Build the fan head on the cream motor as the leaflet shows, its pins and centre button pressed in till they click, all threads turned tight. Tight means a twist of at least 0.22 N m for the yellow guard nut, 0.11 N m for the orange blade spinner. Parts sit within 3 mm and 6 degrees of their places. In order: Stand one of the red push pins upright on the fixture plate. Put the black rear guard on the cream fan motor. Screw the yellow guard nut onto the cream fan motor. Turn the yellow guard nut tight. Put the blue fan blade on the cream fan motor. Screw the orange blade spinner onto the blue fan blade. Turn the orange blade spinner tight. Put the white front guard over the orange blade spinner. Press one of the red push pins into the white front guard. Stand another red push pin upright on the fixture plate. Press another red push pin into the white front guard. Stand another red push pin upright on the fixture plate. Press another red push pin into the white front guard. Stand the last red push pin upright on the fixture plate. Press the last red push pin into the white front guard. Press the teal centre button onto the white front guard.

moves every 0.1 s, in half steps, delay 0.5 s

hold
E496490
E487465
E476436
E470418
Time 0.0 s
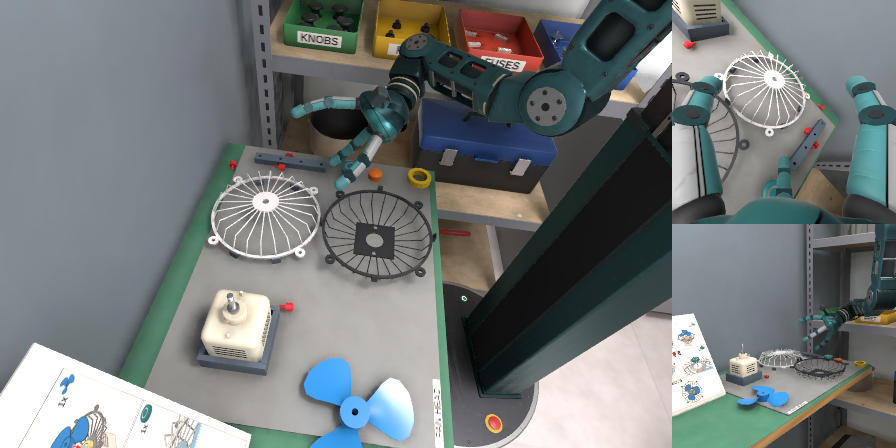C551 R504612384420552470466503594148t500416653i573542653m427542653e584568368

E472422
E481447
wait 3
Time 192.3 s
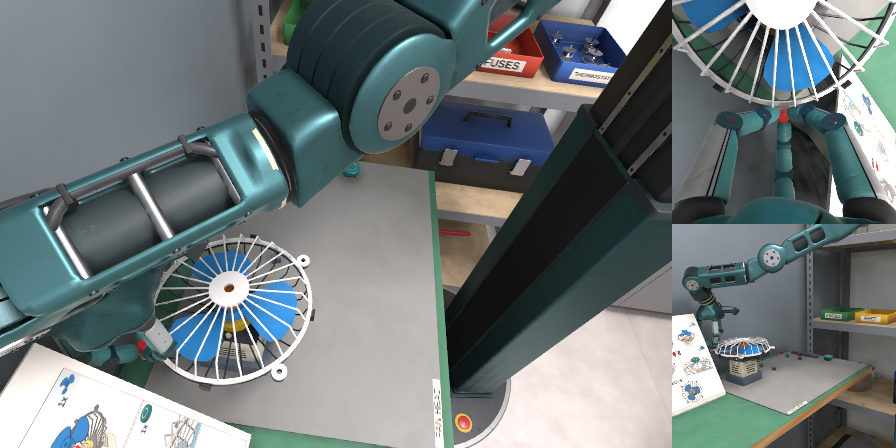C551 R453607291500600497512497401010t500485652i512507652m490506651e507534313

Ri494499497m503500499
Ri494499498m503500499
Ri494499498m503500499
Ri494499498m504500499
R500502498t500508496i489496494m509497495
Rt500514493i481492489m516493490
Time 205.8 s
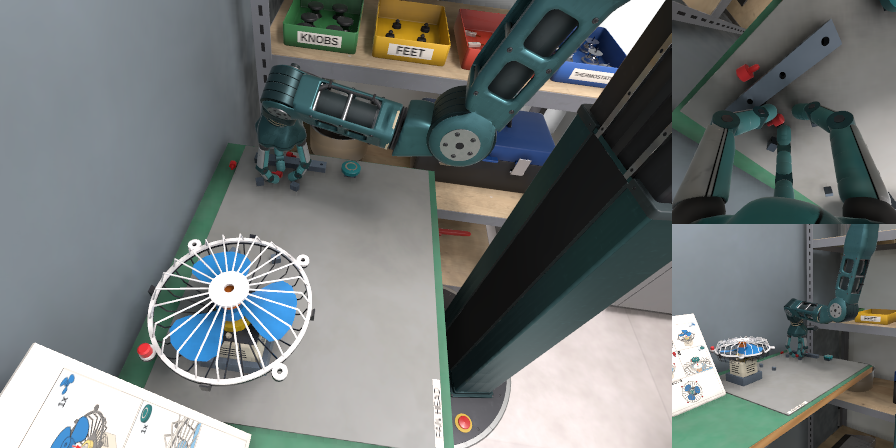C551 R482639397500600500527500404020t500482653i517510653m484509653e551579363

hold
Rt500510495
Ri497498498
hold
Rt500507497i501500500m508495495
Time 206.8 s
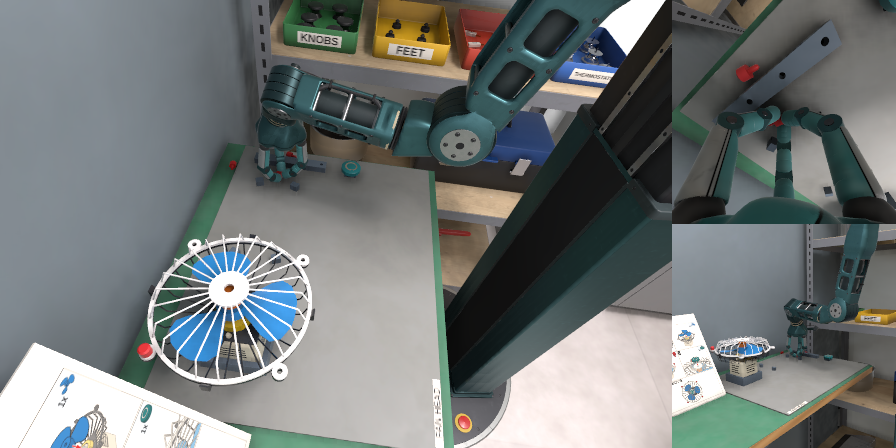C551 R482639397500600500527500404006t500486652i505503648m488507652e551579363

R497472508458554540500i498499499m509494495
R493478511450564542500m510494495
R489484515444566537500t500508497m510493495
R482490517441566531500m510493495
R478496518438566525500t500508496m510493494
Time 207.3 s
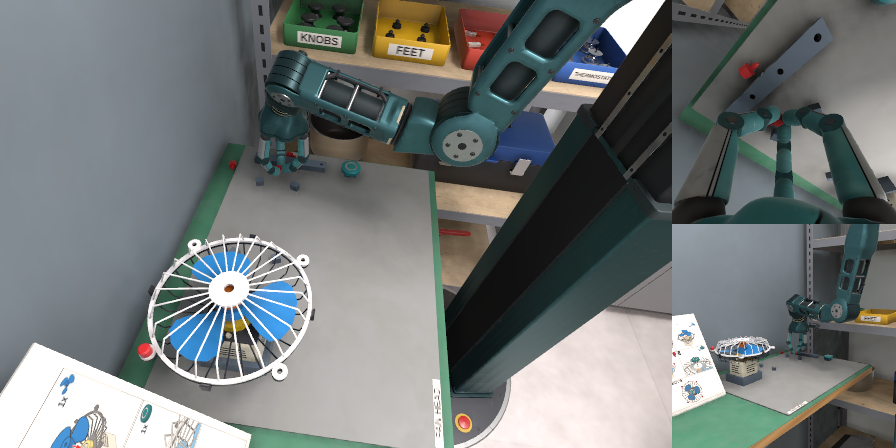C551 R482634397492599494518496402007t500486652i506504649m487507652e552580363

R474500520434564520500i498499499m510493494
R474504520432564516500t500509496m511493494
R474502520429562510500t500510495i497498498m512492493
R474502520427560508500m512492493
R474502518425556503500m512492493
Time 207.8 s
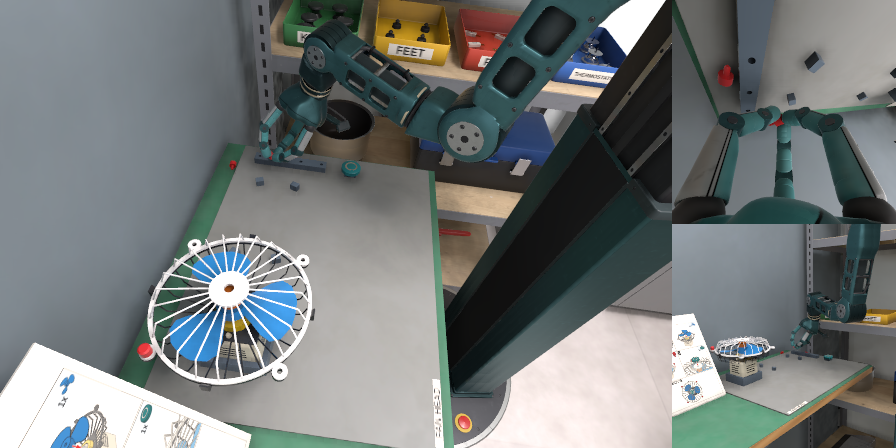C551 R479629400451581469474452416007t500486652i506503648m487507652e557580366

R476502516424554499500m512492493
R479502514422552495500m512492493
R483502511422550493500m512491493
R488500505424546491500m512491493
R494502503434538492500m512491493
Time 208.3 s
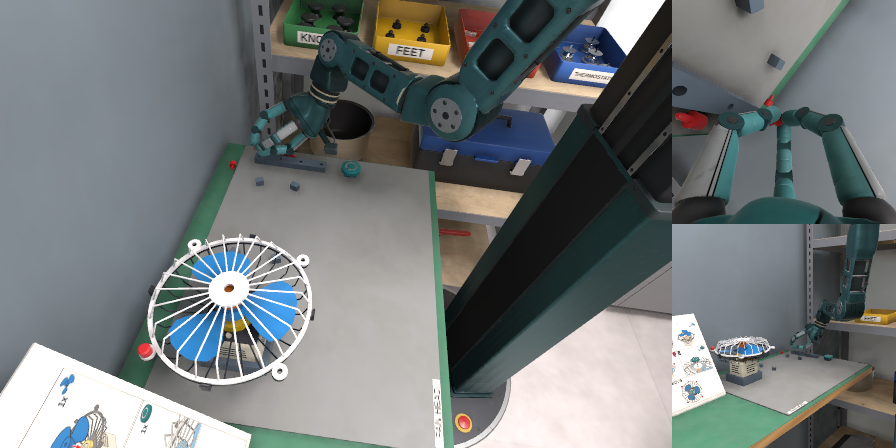C551 R470629406418547467452412496006t500486652i505503648m488507652e553578375

R498510502458524494500m512491493
R500516500480510498500m512491493
R500512500494502499500m512491493
Rm512491493
Rm511491493
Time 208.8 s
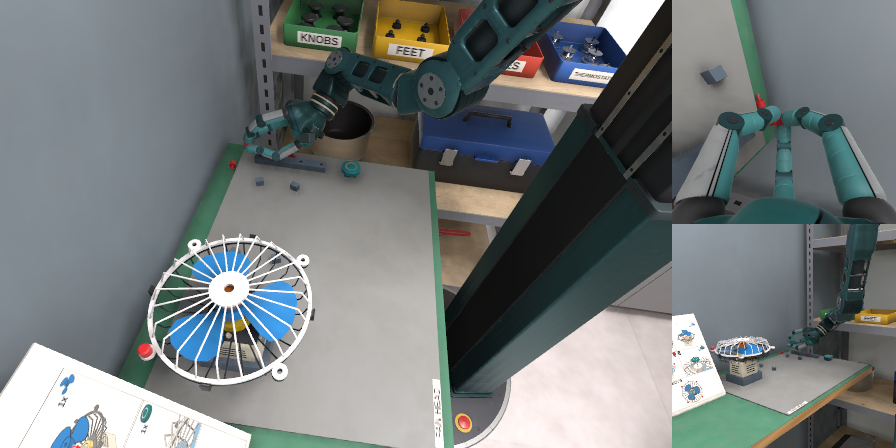C551 R465629409407532481465441572006t500486652i505503648m488507652e549575384

Rm511491493
R500500498m511491493
Rm511491493
Rm511491493
Rm511491493
Rm511490493
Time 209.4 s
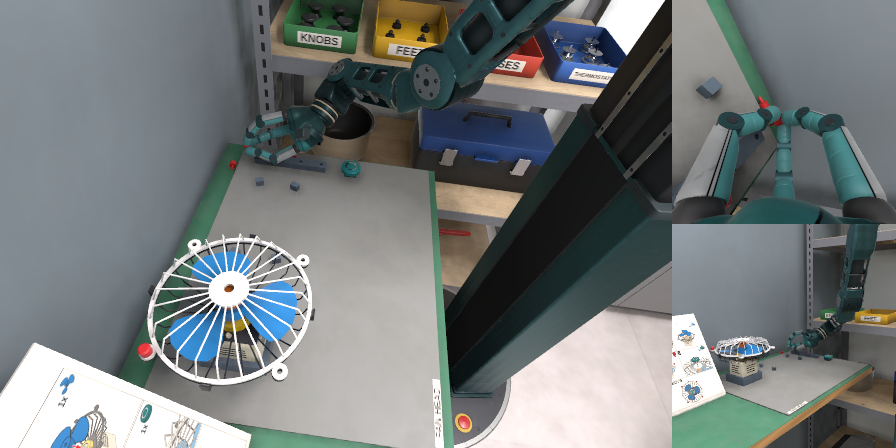C551 R464631409406531483470452583006t500486652i505503648m488507652e548573387

Rm511490493
R502500500m511490493
R514502503m511490493
R526506504m511490493
R524508504m511490493
R514508501m511490493
R506510501m511490493
R504512500m511490493
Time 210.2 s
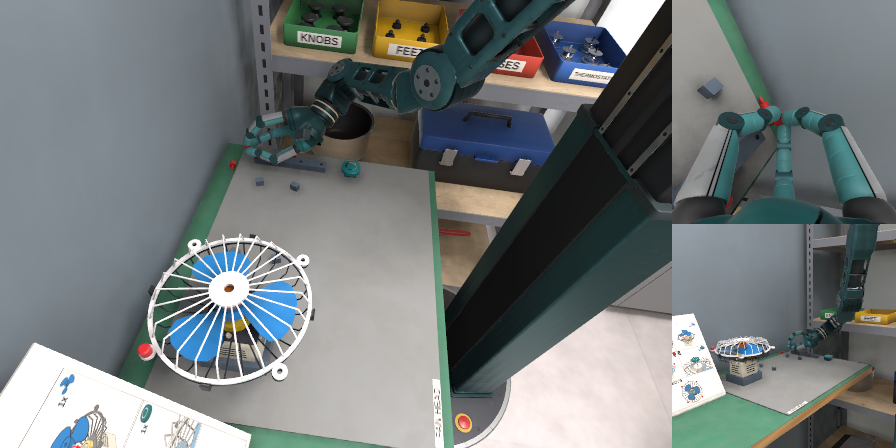C551 R465631409406531483469452582006t500486652i505503648m488507652e548573387

R504510500m511490493
R504510500m511490493
Ri498499499m511490493
R502502500m511490493
Rm511490492
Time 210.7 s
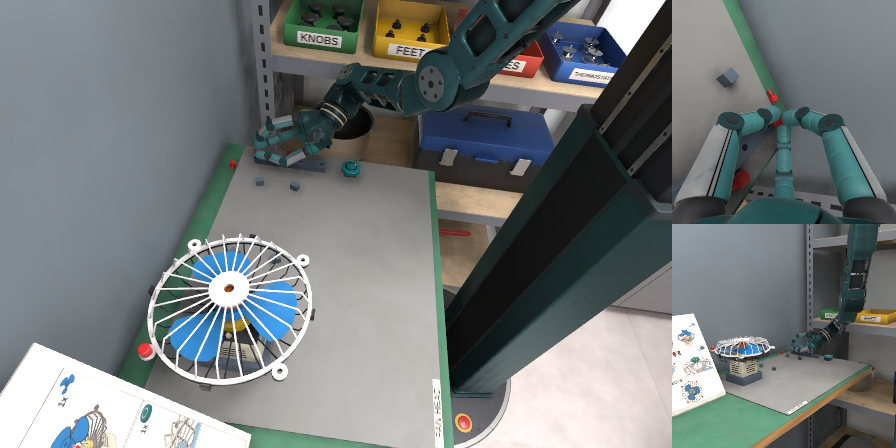C551 R469634410406531483470452582006t500486652i505503648m488507652e550574387

Rm511490492
Rm511490493
Rm511490493
R502500500m511490493
R502502500m511490493
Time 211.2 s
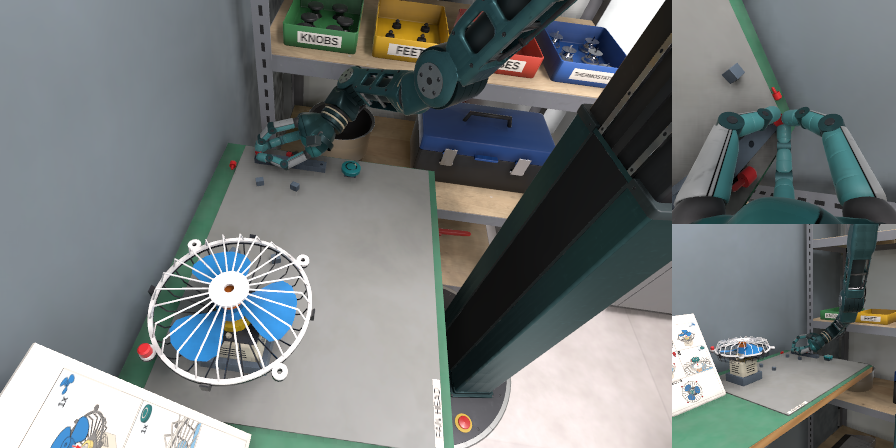C551 R470635410406531483470452582006t500486652i505503648m488507652e550573388

Rm511490493
Rt499510495m511490493
Rt499510495m511490493
Rm511490493
Rt500505498i499499500m506495497
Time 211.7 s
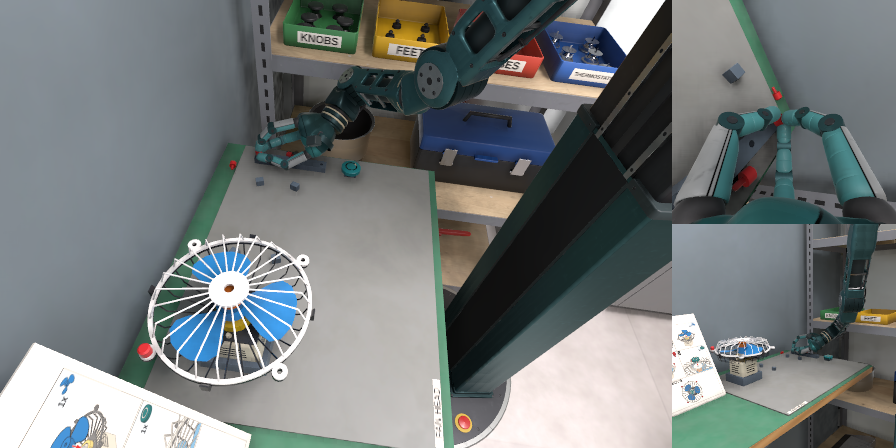C551 R470635410406531483470452582006t500486652i505503648m488507652e550573388

R502500500498500500500t500499500i499500500m501500500
Ri501501500m499500500
R500500500500500500500t500499500i502501500m499501500
Rt500498499i503502500m498501499
Rt500497499i503502500m498501499
R500490500504498500500t500494500i507504502m495503500
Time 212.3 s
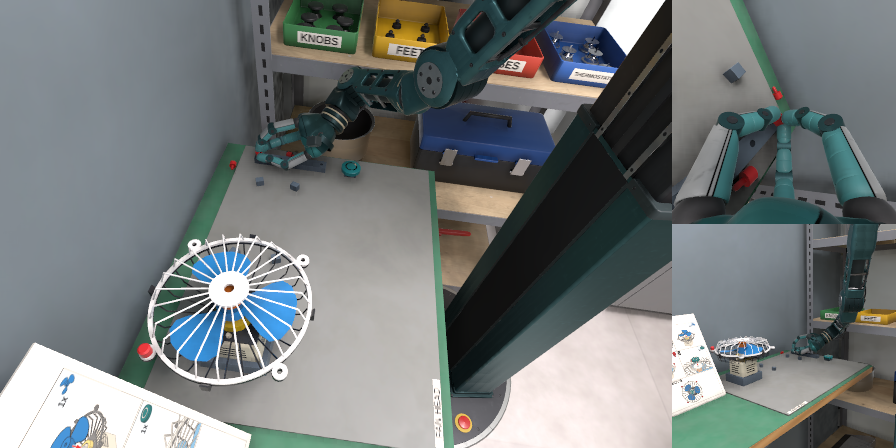C551 R470636410406531483470452583007t500486652i505503648m487507653e550573388

R500470500510494501500t500494501i509505503
R500460500530484501500i508505503
R498470500554470501500t500499500
R498480500570458500500t500501500i503502501
R496484502574452499500i502501501
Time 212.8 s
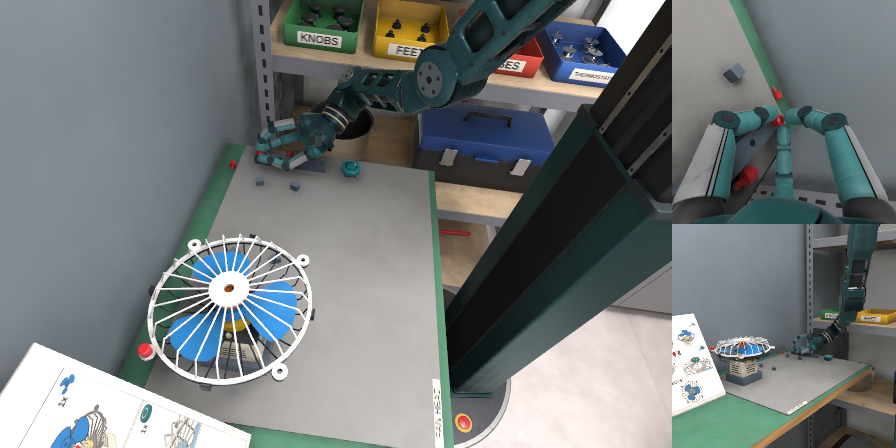C551 R470636410406531483470453583012t500483652i508505648m485509652e549573388

R494488501575448495500
R494490499571446490500
R494490499570446486500
R494492499568444482500
R494496497564444476500
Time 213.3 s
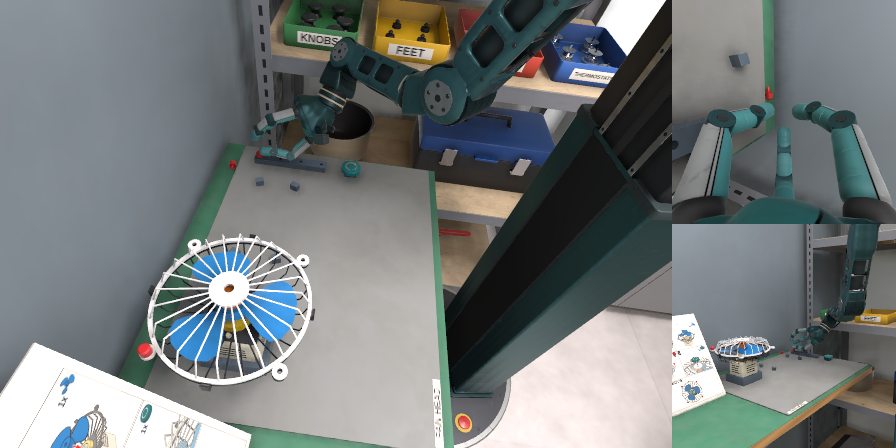C551 R470628410412540475453424545027t500478652i518510652m481511653e552576382

R492496497561444471500
R492496499557442465500
R492498497556442459500
R492498497550446456500
R492500497542450452500
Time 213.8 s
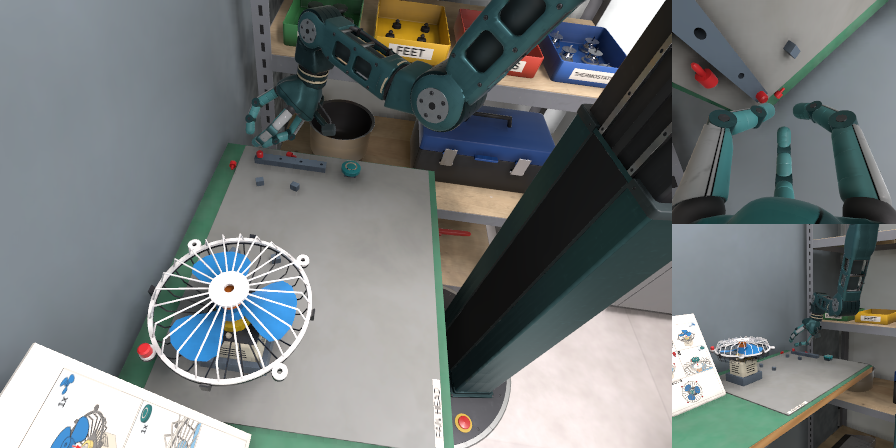C551 R470627409435569469441428463027t500478652i519511652m481511653e548576378

R494502497532460457500
R496504498521476470500
R500510500512488483500
R502518500
R502518498
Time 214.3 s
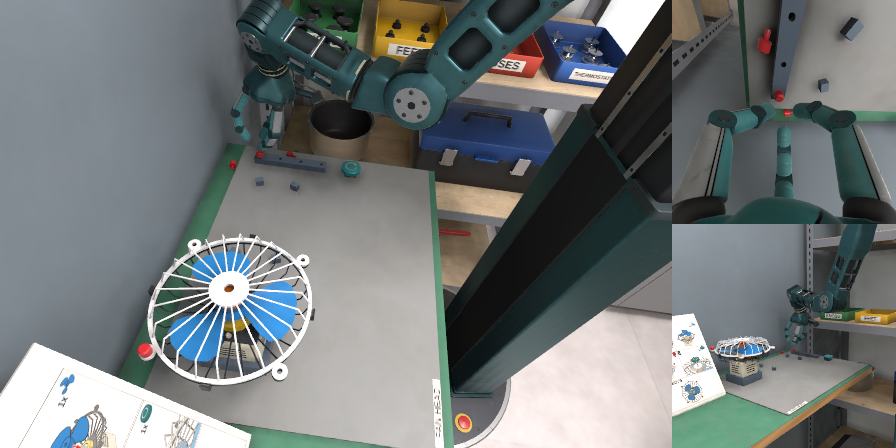C551 R469627409473595485457475413027t500478652i519511652m481511653e536573374

R500508498500500500500
hold
hold
hold
hold
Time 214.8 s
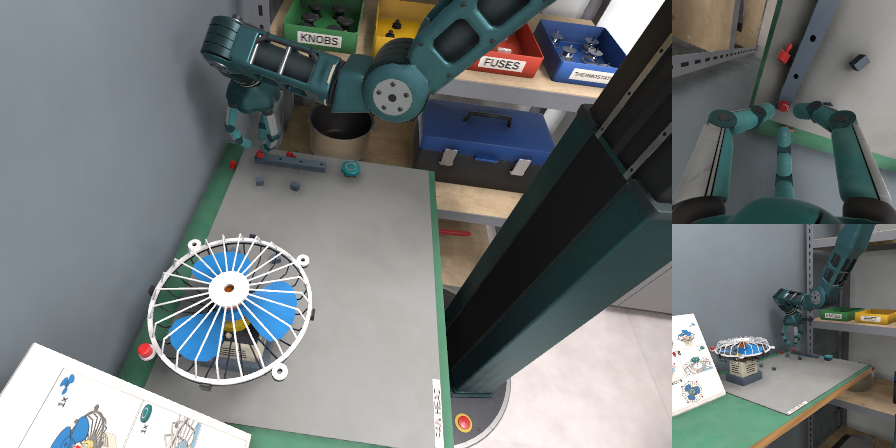C551 R469630409500600500474500403027t500478652i519511652m481511653e527569372

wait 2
R500516502t500502499i498499499m502499499
R500528504t500505498i494496497m507496497
R500528502t500501500i499499500m502499500
R500522500t500503499i496498498m504497498
R500514500t500506498i492496497m508496497
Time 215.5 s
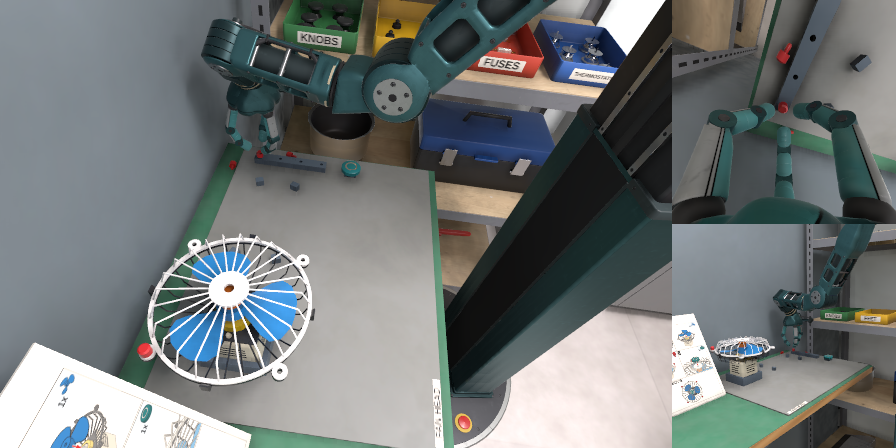C551 R469630409500600500474500403027t500478652i519511652m481511653e527569372

Rt500499500i500500501m500500501
Rt500496502i505503503m496502503
Ri506504503m494503503
Rm497502501
Rt500504500i498499501m504497500
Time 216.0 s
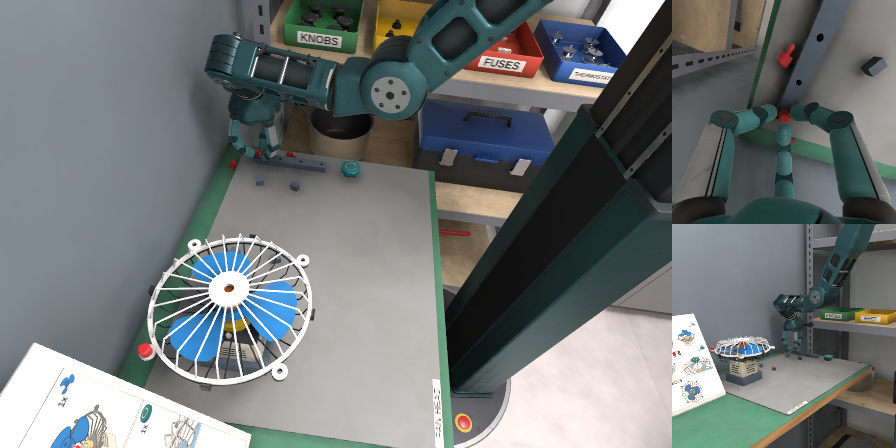C551 R469636410500600500474500403017t500482651i514508650m486508651e526568372

Rt500505500
Rt500505500i497498501m505497500
Rt500505500i496498500m505497500
Rt500505500i496498500m501500499
Rt500501500i499499500m503498499
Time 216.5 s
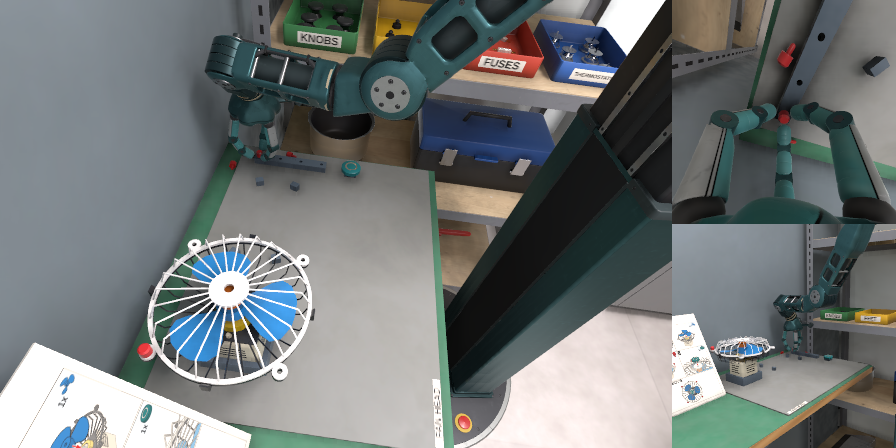C551 R469636410500600500474500403022t500480652i515509652m483510653e526568372

Rt500504498i495497497m508496496
Rt500507495i490494494m512493493
Rt500510495i488493493m515492492
R502502500m514492492
Rt500508496
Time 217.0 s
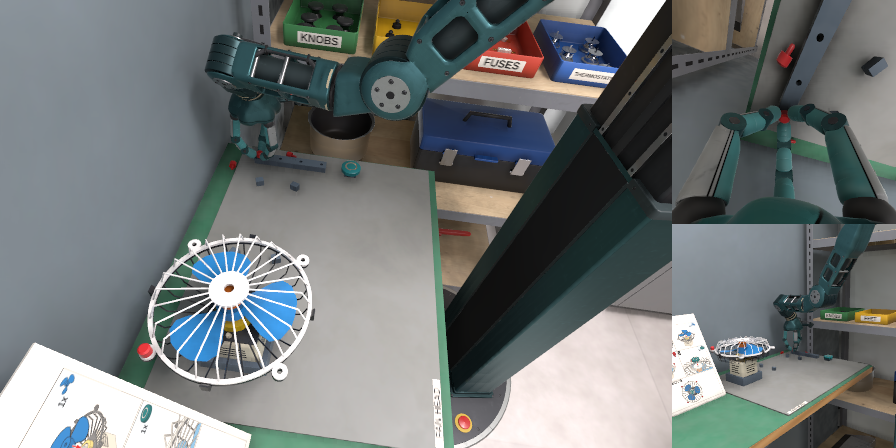C551 R469636410500600500474500403011t500487653i512507653m487507653e526568372

hold
hold
hold
R502498500500502500500
R502474500502500504500
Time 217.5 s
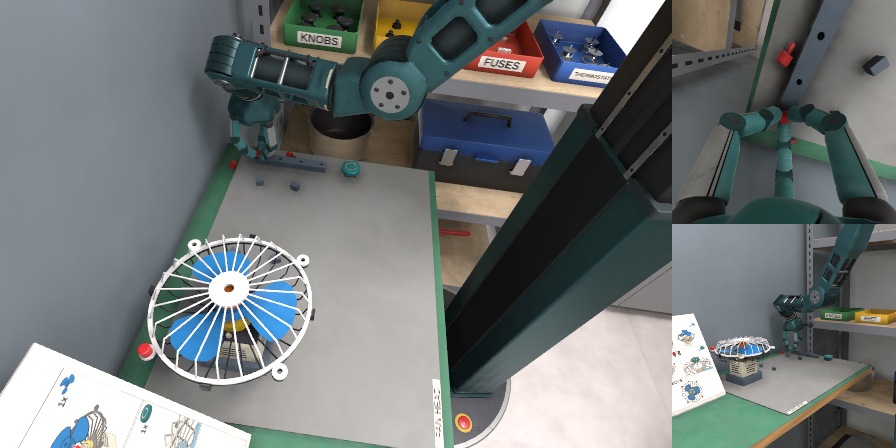C551 R469636410500600500474500403009t500488652i511507652m489507653e526568372

R502444498503498510500
R501424490508494523500
R502418482513492535500
R503414468514488541500
R498412454515484539500
R494420435511478531500
R491432421508474523500
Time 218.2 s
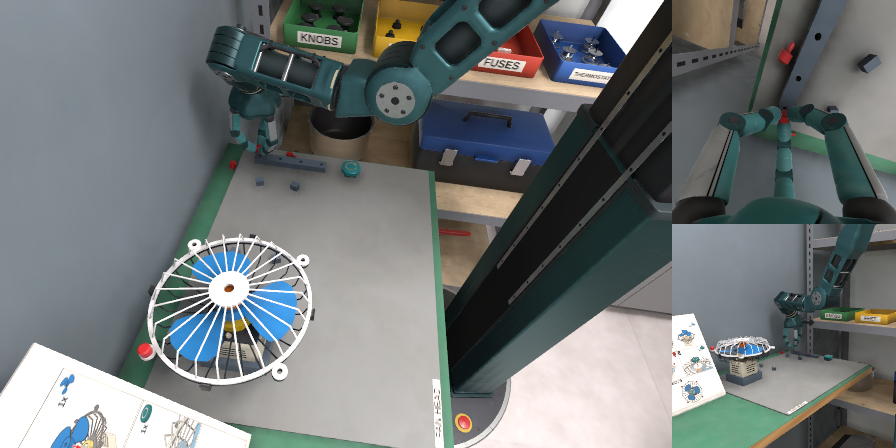C551 R469630410496600501474500403009t500487652i511507652m489506653e529570371

R488448409507470517500
R487464400505468512500
R485480396503468508500
R485490396504466504500
R485496396502466500500
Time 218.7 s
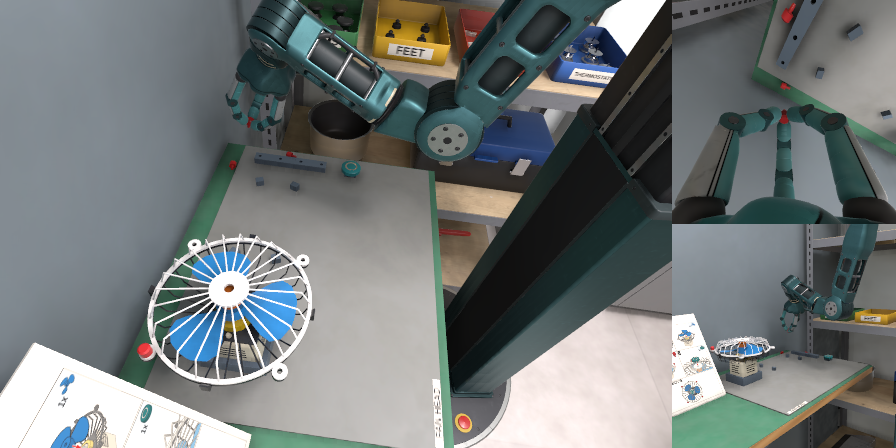C551 R468608400463593510486505401009t500487652i511507652m489506653e547578363

R485500394502468496500
R483500394503468488500
R483498394504468480500
R481500396507468470500
R481500400510470459500
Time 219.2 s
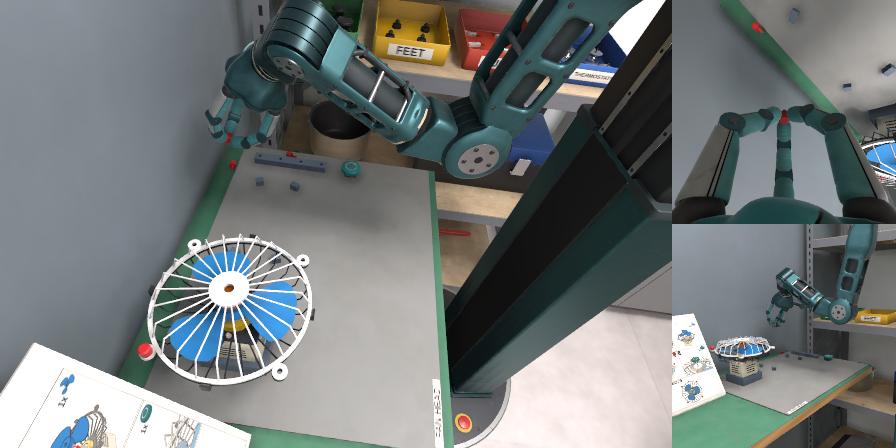C551 R464599373452588502515511402009t500487652i511507652m489506653e553580357

R483498416512474455500
R487498441512480457500
R493504467509488469500
R497510488504494482500
R500516498501498492500
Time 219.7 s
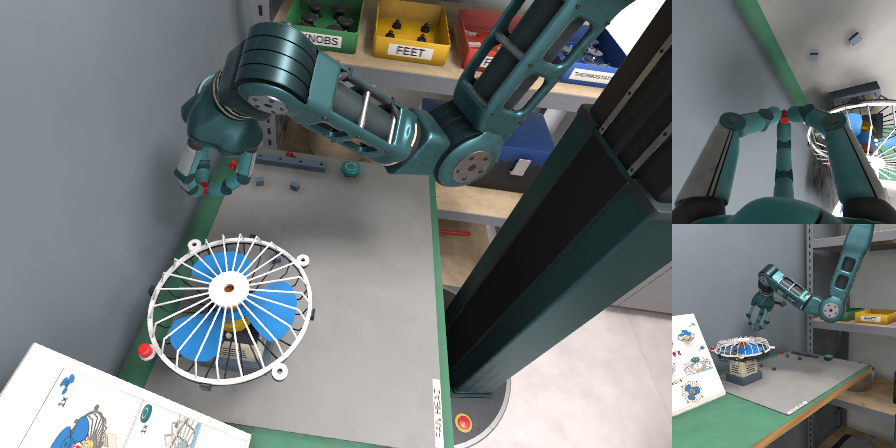C551 R460599344466594494545510411009t500487652i511507652m489506653e543577349

R500518500
R500516500
hold
hold
hold
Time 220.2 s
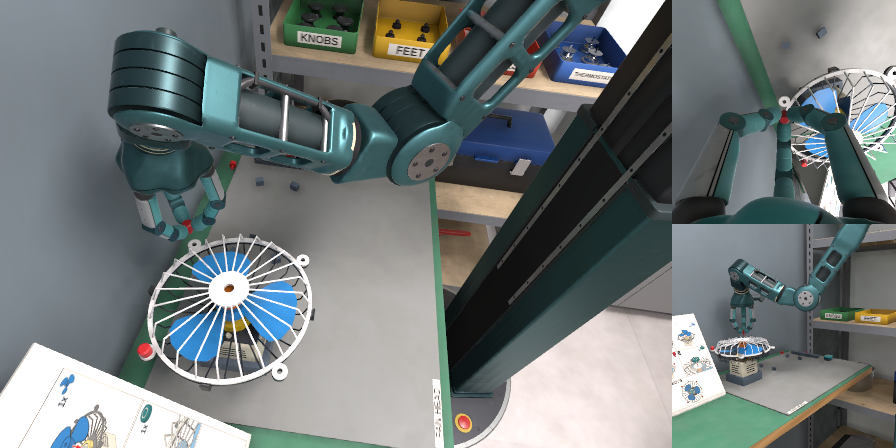C551 R458600330499600500560500420009t500487652i511507652m489506653e526567339

hold
hold
hold
R500510500
R498518500
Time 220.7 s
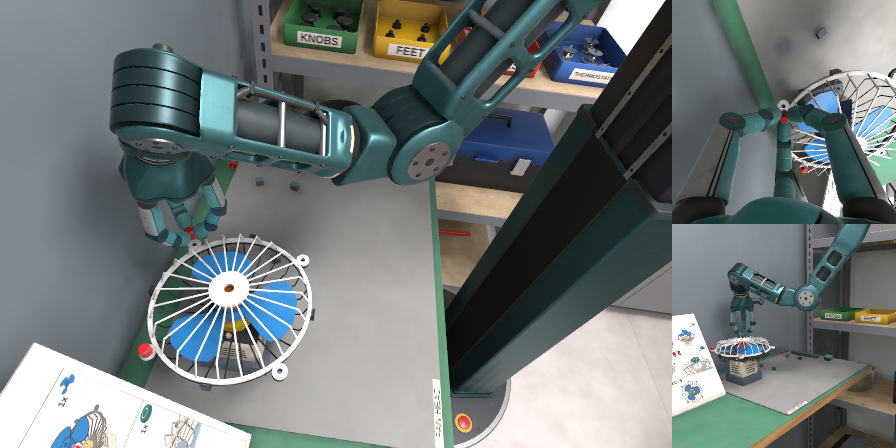C551 R458603330500600500560500420009t500487652i511507652m489506653e526567339

R498516500
R498512500
R500512502
R502512502
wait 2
R500506500
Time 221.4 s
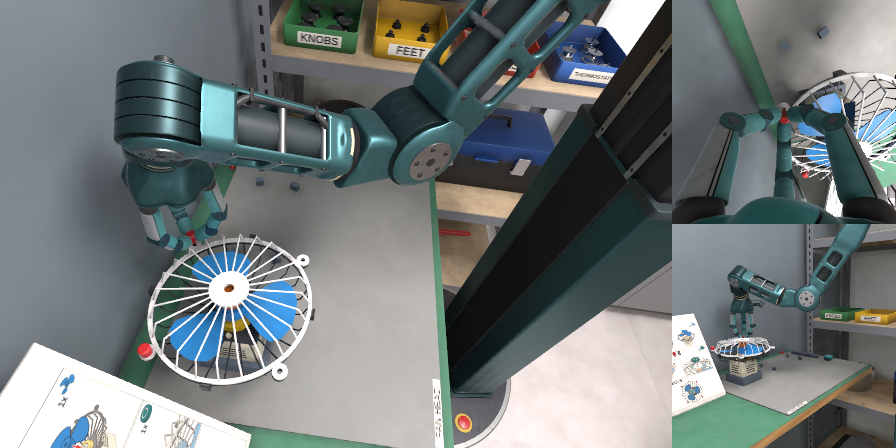C551 R458606330500600500560500420009t500487652i511507652m489506653e527568340

hold
Rt500511494i486492492m515491491
Rt500519489i477487484m524486483
Rt500523485i472484478m530483476
Rt500523485
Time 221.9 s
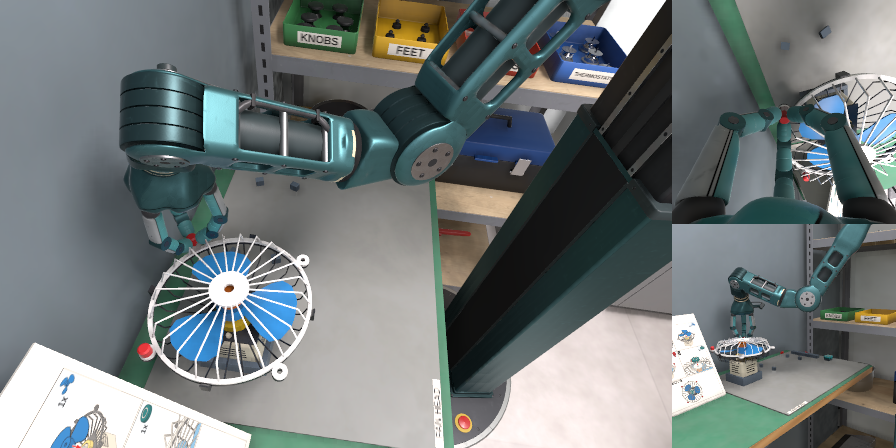C551 R458607330500600500560500420009t500487652i511506652m489506652e527568340

hold
R502506502
R500510502
R500514502
R502518500
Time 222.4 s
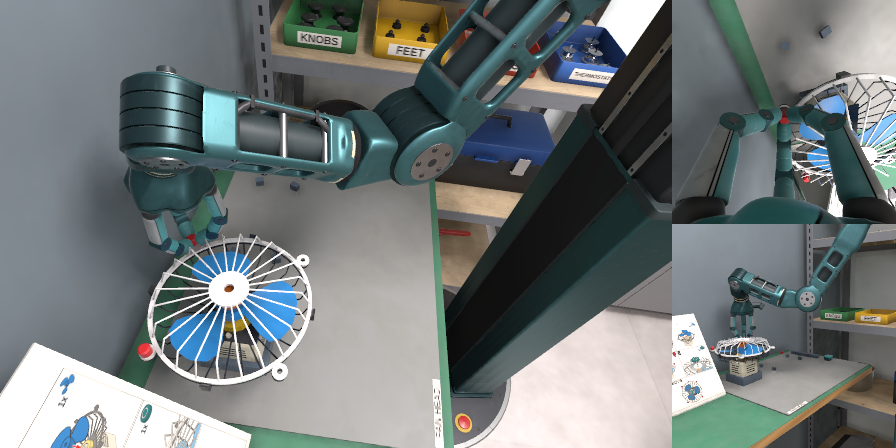C551 R458608330500600500560500420008t500488651i511506651m490506652e527568340

R502520500
R502522500
R500520500
hold
hold
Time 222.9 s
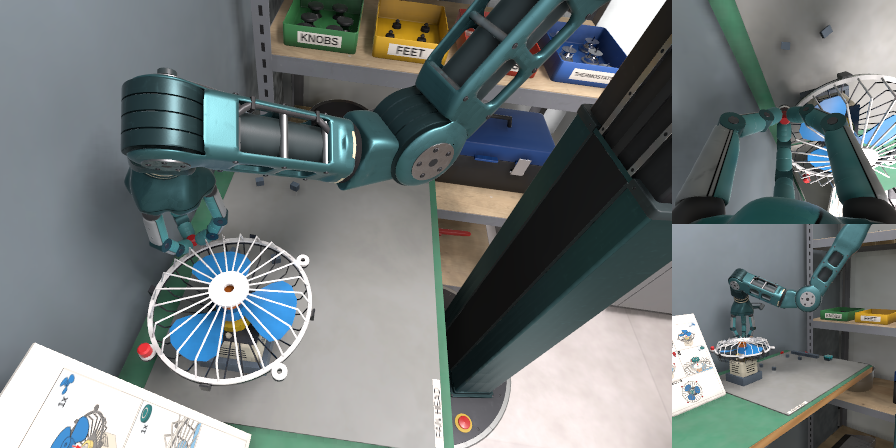C551 R458608330500600500560500420007t500488651i511506651m490506652e527568340

R500514500t500512494i485491491m516491490
R500512500t500499500i499500500m501500500
R500508500i501500500m499500500
R502506500t500499500i501501500m499501500
R502504500t500499500i502501500m498501500
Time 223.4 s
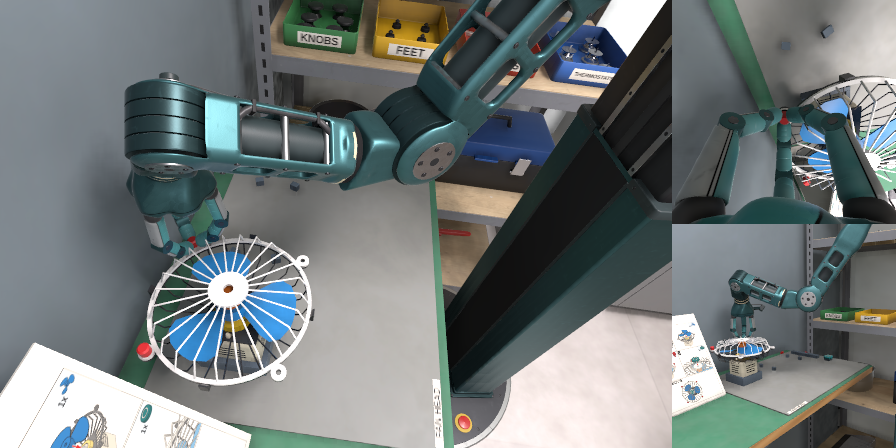C551 R458609330500600499560500420007t500488651i510506651m490506652e527568340

R502498498t500498500i502501500m498501500
R502480498t500497499i503501500m497502500
R502462500498502504500t500498499
R503462506478520520500t500499500m497502500
R509474515457542536500t500499501i501501501
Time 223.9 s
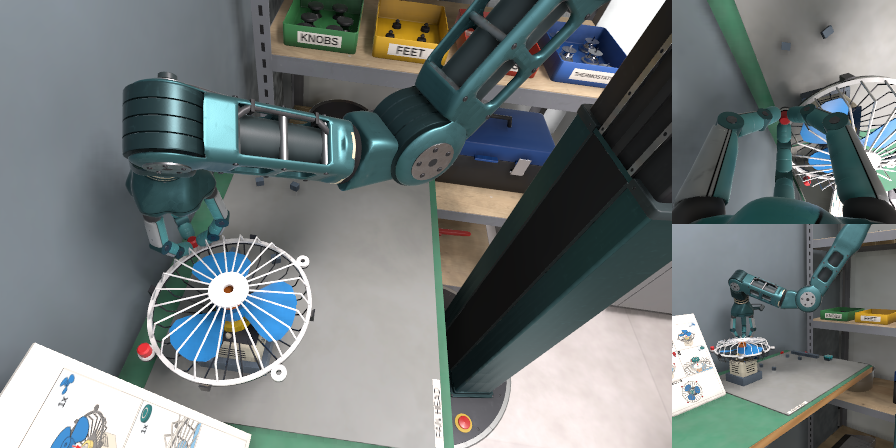C551 R458609330500600499560500420011t500486652i512507651m488507652e527568340

R512484523444558541500t500498502
R515490531441564535500t500498501i501501502m499500501
R518498542441570527500
R520502548442574521500
R521504556442576517500i501500500
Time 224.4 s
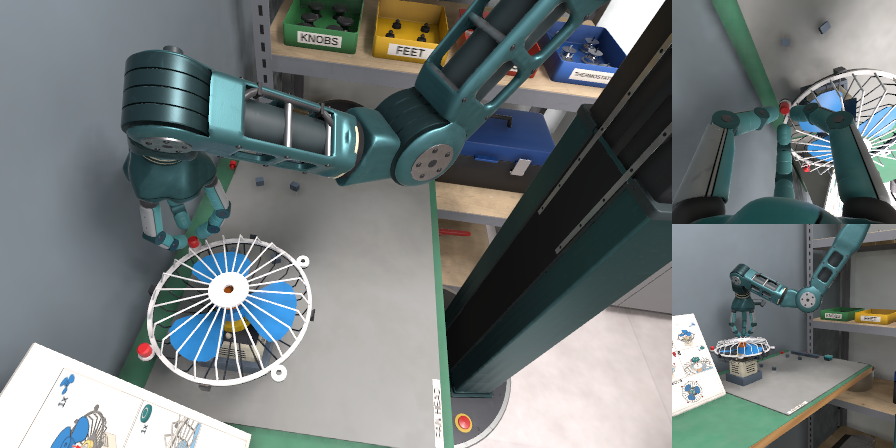C551 R458603330494600493555498417017t500483651i515508651m485509652e529569342

R525502562445578513500
R528502571447580509500
R530502573447582507500
R529502575447582507500
R529502577447582505500
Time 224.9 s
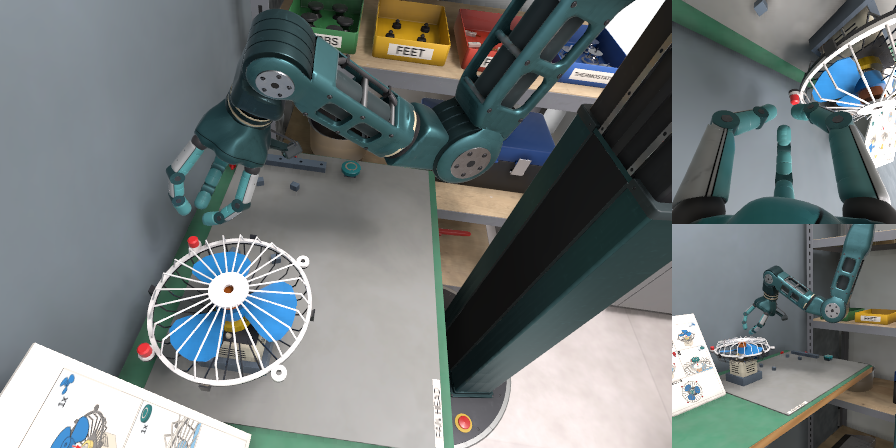C551 R461601339449578463504459409021t500481652i516509653m483510653e549579354

R529502579449582506500
R529502581449582504500
R527500581449582504500
R527500581449582504500
R525504579449582504500
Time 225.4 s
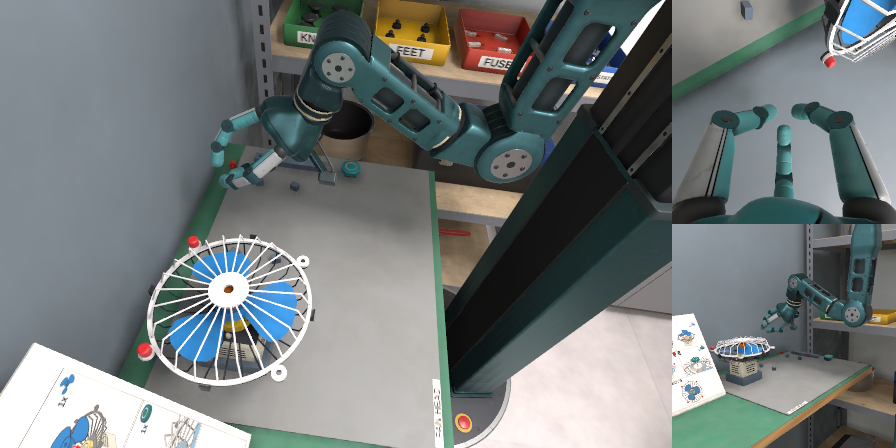C551 R468600358419555480456421458022t500481652i517510653m483510653e567582358

R525506577448582501500
R523512574446582499500
R522520570444580497500
R518530564442578493500
R517538560441576489500
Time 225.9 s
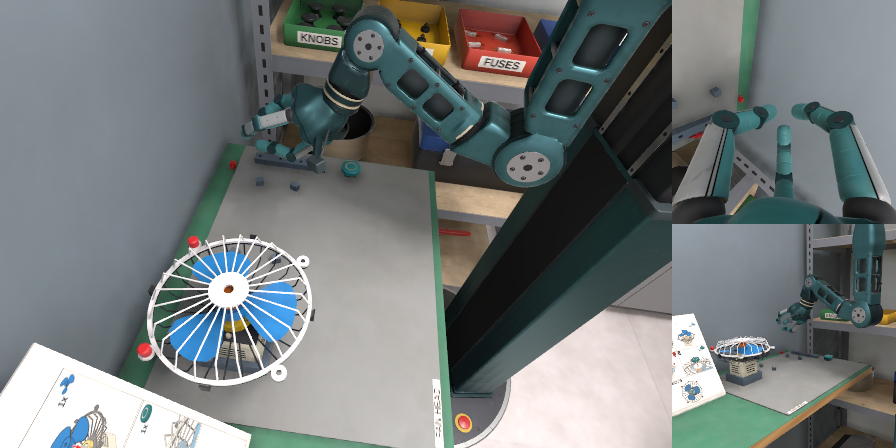C551 R476600381417552520457417536022t500481652i517510653m483510653e574582356

R513546553437572484500
R510552545436568478500
R507554537434564472500
R503556528433558466500
R502552520437546460500
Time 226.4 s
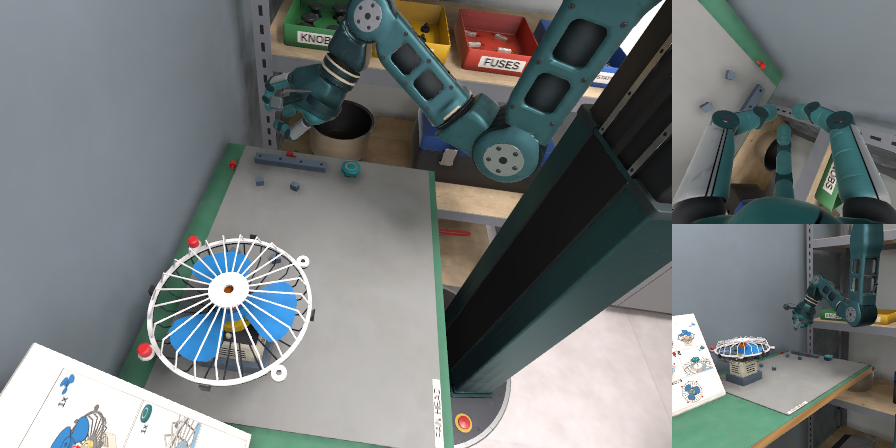C551 R482604399441568543500447585022t500481652i517510653m483510653e567582359

R501544514443536459500
R499532510455526468500
R499524506468518477500
R502514502483510488500
R502504498494504495500
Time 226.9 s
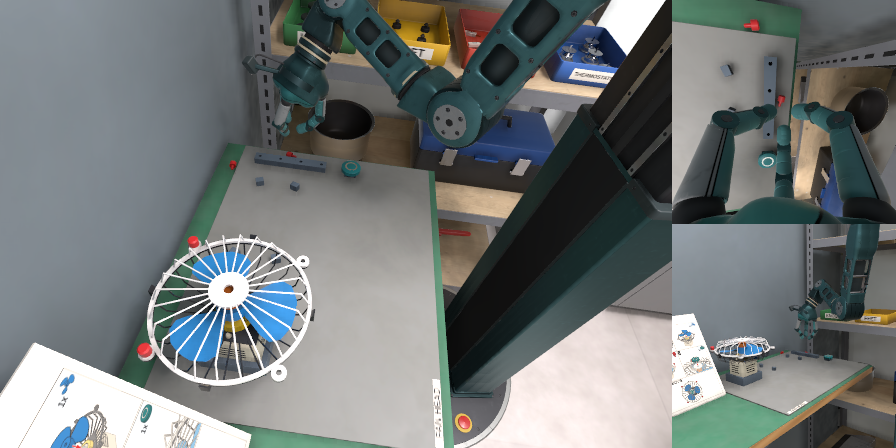C551 R486620411485598513557498582022t500481652i517510653m483510653e552578374

hold
hold
hold
hold
hold
